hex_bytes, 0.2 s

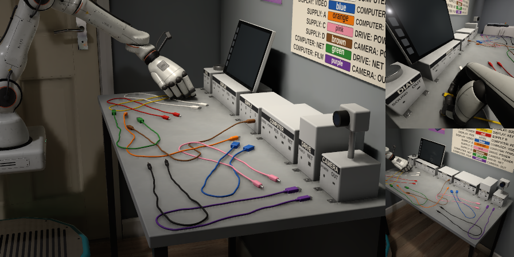R -13 527 2026, 49 83 26, 44 2 -90, 0, tips 26 50 154, 26 79 157, 9 62 99, -14 57 89, -30 56 80. Base. Camera 1327, 0 31 95, 100 1 0

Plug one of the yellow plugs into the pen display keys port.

85086A71E7918088B5FFB8068137FB80A7F37F58008017F380180E7F3800800800800800800
